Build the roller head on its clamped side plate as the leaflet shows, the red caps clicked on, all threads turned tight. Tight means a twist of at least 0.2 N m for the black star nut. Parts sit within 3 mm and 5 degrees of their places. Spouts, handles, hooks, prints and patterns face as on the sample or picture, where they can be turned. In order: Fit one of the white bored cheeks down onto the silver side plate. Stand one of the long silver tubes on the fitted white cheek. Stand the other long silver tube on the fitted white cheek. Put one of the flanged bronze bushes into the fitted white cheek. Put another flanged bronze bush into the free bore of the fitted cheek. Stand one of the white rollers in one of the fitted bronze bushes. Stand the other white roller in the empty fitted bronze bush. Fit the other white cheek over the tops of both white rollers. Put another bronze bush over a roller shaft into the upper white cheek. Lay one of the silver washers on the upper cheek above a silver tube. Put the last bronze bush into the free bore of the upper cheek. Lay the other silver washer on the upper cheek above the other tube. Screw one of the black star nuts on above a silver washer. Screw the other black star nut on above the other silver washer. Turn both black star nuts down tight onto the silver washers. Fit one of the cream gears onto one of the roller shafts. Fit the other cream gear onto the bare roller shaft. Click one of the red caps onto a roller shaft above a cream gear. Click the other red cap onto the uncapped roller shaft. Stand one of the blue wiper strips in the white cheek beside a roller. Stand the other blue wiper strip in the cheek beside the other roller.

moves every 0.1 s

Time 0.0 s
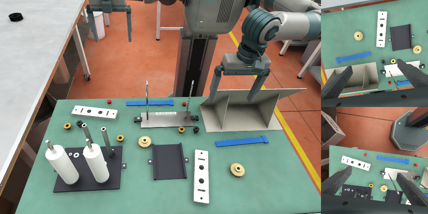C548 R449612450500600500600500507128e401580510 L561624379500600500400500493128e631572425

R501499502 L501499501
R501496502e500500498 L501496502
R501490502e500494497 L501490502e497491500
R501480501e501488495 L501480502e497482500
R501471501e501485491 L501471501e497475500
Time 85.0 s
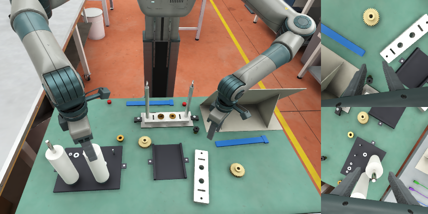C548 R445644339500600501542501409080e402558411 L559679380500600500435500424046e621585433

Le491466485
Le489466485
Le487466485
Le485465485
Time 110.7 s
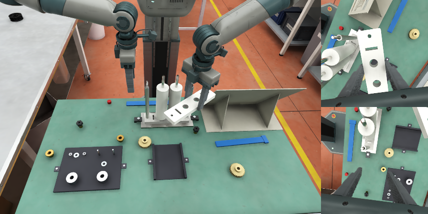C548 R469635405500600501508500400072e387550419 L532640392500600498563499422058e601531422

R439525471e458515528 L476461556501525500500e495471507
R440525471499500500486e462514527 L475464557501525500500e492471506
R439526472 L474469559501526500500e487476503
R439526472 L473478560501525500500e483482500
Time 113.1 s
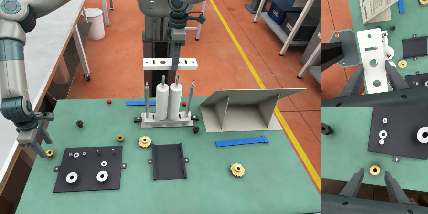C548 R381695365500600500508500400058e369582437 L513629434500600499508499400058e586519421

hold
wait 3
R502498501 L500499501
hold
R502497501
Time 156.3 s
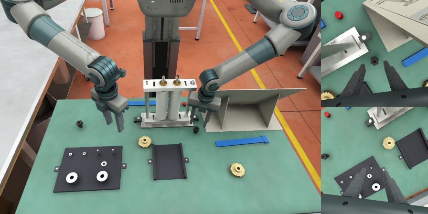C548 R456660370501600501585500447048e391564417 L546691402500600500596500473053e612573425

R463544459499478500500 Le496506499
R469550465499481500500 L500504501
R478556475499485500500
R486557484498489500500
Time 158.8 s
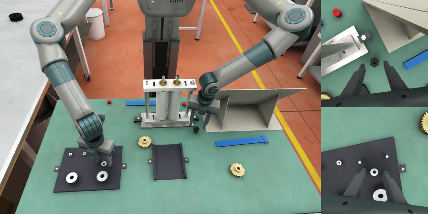C548 R442703355501600501596500473048e402591417 L546693402499600500596501474053e611574425

R500511501
R500505501
R500502501
hold
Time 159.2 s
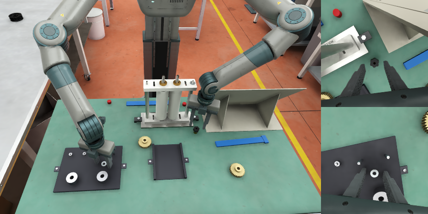C548 R442705355500600501596500473048e404593417 L546693402499600500596501474053e611574425

R500500502500500500460
R500500502500500500460 L500500501
R500500502500500500460
hold
hold
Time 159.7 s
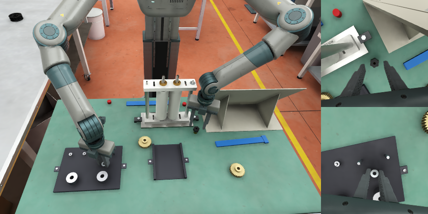C548 R442705355500600500596500473022e403593417 L546693402499600500596501474053e611575425

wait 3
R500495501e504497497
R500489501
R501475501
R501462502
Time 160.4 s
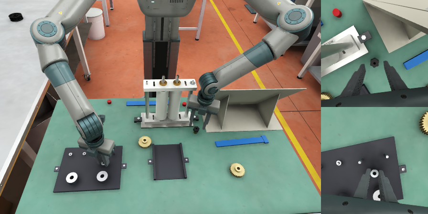C548 R442701355500600500596500473022e402590416 L546694402499600500596501474053e611575425

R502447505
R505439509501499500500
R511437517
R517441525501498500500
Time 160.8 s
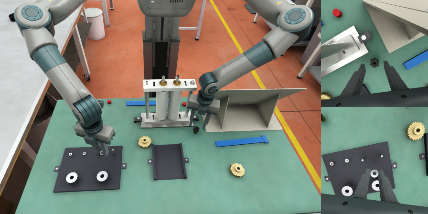C548 R444683358500600500596500474023e395579417 L546693402499600500596501474053e611574425

R523448536
R528453543e488470502
R531455547501498500500
R532455548
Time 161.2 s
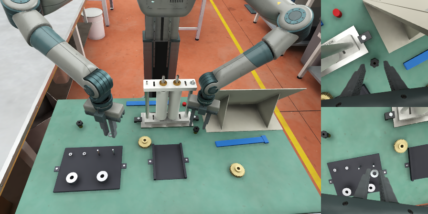C548 R453667371500600500597500476022e390568418 L546693402499600500596501474053e611574425

R533457550501498500500
R534459551501498500500
R535462552
R536463552501498500500
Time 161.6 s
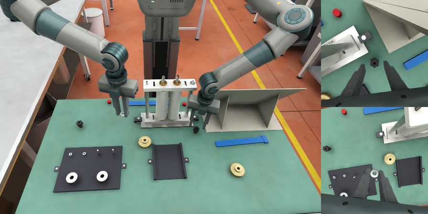C548 R463655385500600500597500477022e389561418 L546693402499600500596501474053e611574425

R536463553501498500500
R536464553501498500500e520480490
R534467551500498500500
R531472548501498500500
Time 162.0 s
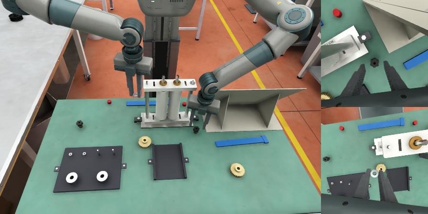C548 R477643403500600500598500480022e394554415 L546693402499600500596501474053e611574425

R527478542
R522484536501498500500
R516490526
R510494518
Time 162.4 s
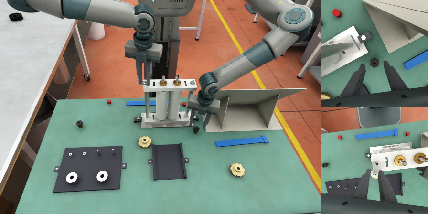C548 R484638414500600501598500482022e401551412 L547694402499600500596501474053e611574425

R505497510
hold
hold
R500500502
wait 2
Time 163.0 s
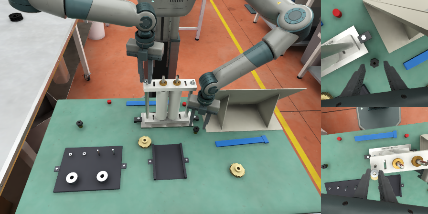C548 R485637415500600501598500482022e402551411 L546693402499600500596501474053e611574425

R501500505 L500504502
R502501509 L500509502
R502501512499500500500 L500517502500500499500
R502502512 L501521501
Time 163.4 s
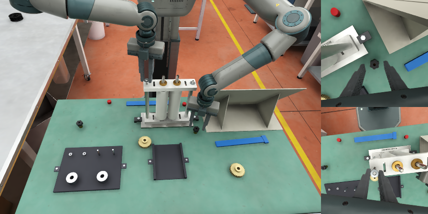C548 R485638418500600500598500482022e403552411 L547697402500600500596500474053e610576425

R502504509 L500520501
R501507505 L500515501
R500511503e502505499 L500508501
R500514502 L500504502500500500460
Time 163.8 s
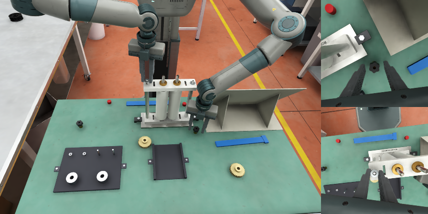C548 R486641419500600500598500482022e404553410 L547702402500600500596500474053e609581425

R500514501 L500501501500500500460
R500511501 L500499501500500500460
R500507501
hold
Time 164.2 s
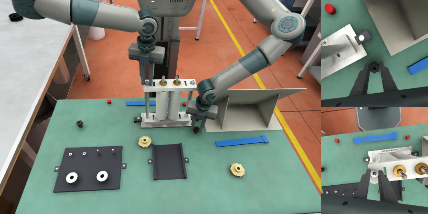C548 R486644419500600500598500482022e405555410 L547702402500600500596500474028e609581425

hold
hold
R500500501500500500516 L500495501
L500489500
R501495501 L500477499500498500500
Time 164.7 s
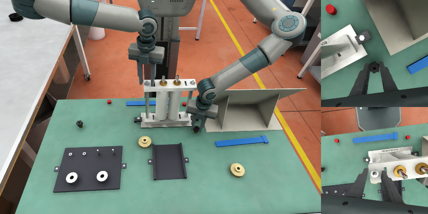C548 R486644419500600500598500482038e404555410 L547700402500600500596500474028e609580425

R501489502 L499466498500496500500e506477498
R500476501 L498453496500492500500e506469497
R498466501500499500500 L497443495500488500500e508462498
R491463500500498500500 L495436496500485500500
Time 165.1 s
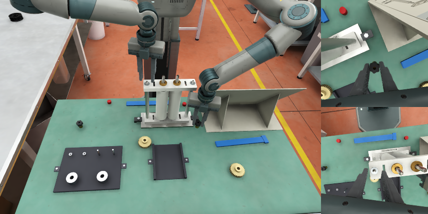C548 R486637419500600500598500482038e404551410 L546686401500600500599500483028e612571424

R484468499500496500500 L495433499500484500500
R471484496500495500500 L494432503500483500500
R461500493500494500500 L493432507501482500500e506460503
R449516491500493500500 L492432510501481500500e505457504
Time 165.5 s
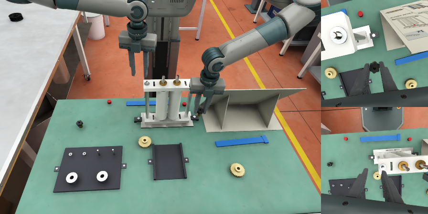C548 R476632417500600500599500488038e395547415 L544664401500600500600500503028e615558425

R442526490500492500500e445516530 L491433512501481500500
R438531490500491500500e444517534 L491434515501480500500
R438533489500491500515 L490436519501480500500
R438533489500491501500 L489443525500479500500
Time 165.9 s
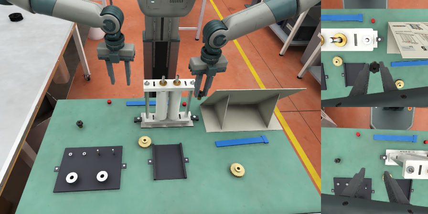C548 R456642414501600501600499498053e377552426 L541642406499600500597501525028e617543427

R438534489499491501500 L487453532500479500500
R438534489499491501500 L485468538501479500500
R437534490499491500500 L484480540501481500500
R437533489500491500500e467511538 L485492538501484500500
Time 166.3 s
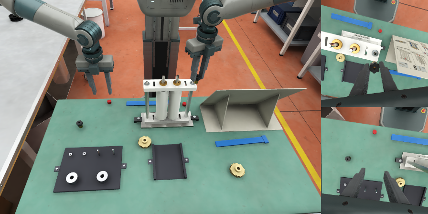C548 R436653411501600500600499508053e362559440 L536631418500600500588500547028e616535429

R437533489500491500500e471508536 L487499534501487500500
R438533489500491501500 L490502525501491500500
R440535489499491501500 L494503517500494500500
R446541490499492501500 L497501510500497500500
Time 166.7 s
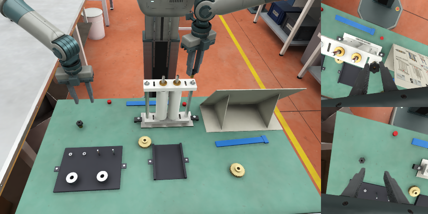C548 R415665407501600501598499518053e354562452 L533632426500600500583500556028e613535427

R453547492499493501500
R466553495499495500500 L500500503
R478554497499496500500 L501500501
R489550499e510519488
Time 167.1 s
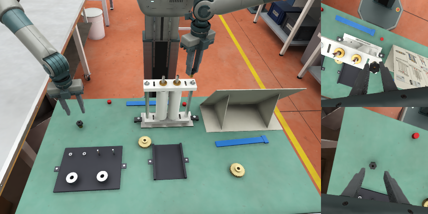C548 R404683406501600501597499524053e352567456 L533632426500600500583500556028e612535426

R495542500
R498530500499499501500
R500519501
R501509501
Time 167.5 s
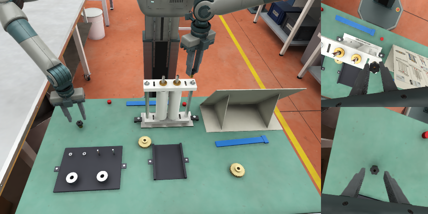C548 R403693406500600500597500525053e355572452 L533632426500600500583500556028e613535427

R501503501500500500500
hold
hold
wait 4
R501498501
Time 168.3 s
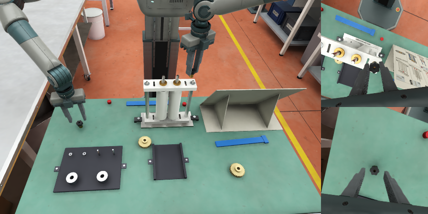C548 R403693406500600500597500525053e355573452 L533632426500600500583500556028e612535427

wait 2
R501503501 L504500498
R502509501 L506501495
R502517501 L508501492
R501521501500500501500 L508502493
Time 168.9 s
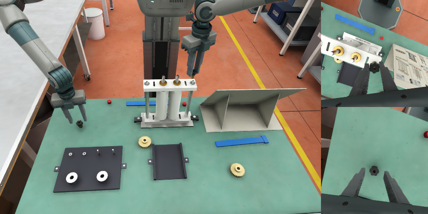C548 R403696405500600500597499525053e356574451 L534633425500600500583500556028e614535427

R500520501 L506505495
R501515500 L503508498e500504499
R501508501 L501510500
L501510501
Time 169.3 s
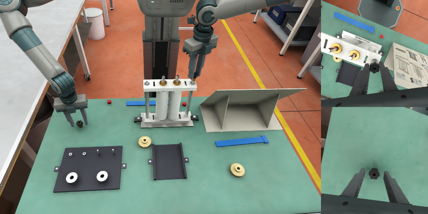C548 R403702405500600501597500525053e358577449 L535635423500600500583500556028e614536427

L501507501
hold
hold
R501499501500500500460
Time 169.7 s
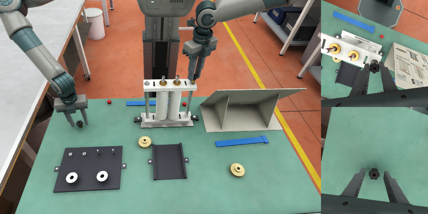C548 R403702405500600500597500525053e358577449 L535637423500600500583500556028e614538427

R500499501500500500460
R500499501500500500460
R501499501499500500490
R501499501499500500490
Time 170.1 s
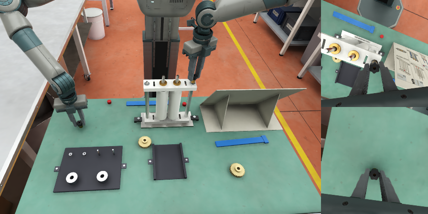C548 R403702405500600500597500525028e358577449 L535637423500600500583500556028e614538427

R501499501500500500490
hold
hold
hold
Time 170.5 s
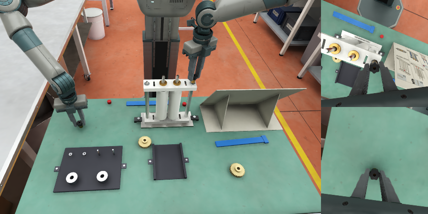C548 R403702405500600501597500525028e358577449 L535637423500600500583500556028e614538427

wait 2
L501500502499511500500
L501500502499523500500
L501500501500541500500e501498500
L501500501500555500500
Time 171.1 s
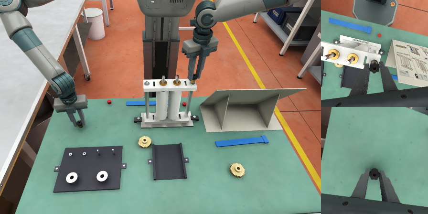C548 R403702405500600501597500525028e358577449 L535637423500600500590500544028e614538427

L501500501500565500500
L501500501499569500500e500498500
L501500501500569500500
L501500501500569500500
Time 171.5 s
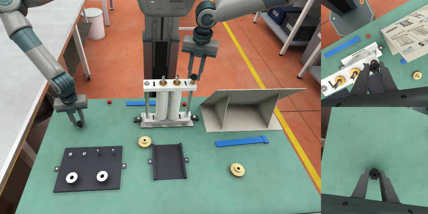C548 R403702405500600501597500525028e358577449 L535637423500600500594500465028e614537427

L501500501500569500500e498499499
L501500501500570500500
L501500502500570500500
L501500502500570500500e500499500
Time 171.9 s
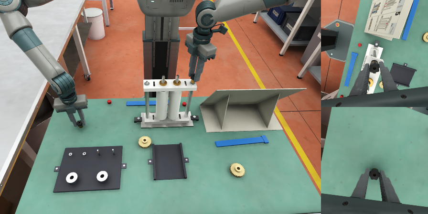C548 R403702405500600501597500525028e358577449 L535637423500600500541500409028e614537427

L500500502500570500500
L500500502500570500500e497497499
L500500502500570500500
L500500502500570500500
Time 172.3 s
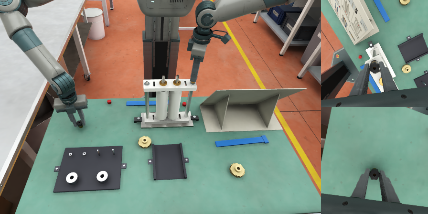C548 R403702405500600501597500525028e358577449 L535637423500600500464500407028e613536427

L500500502500569500500e500499500
L501500502500569500500
L501500502500569500500
L501500502500570500500e500498500
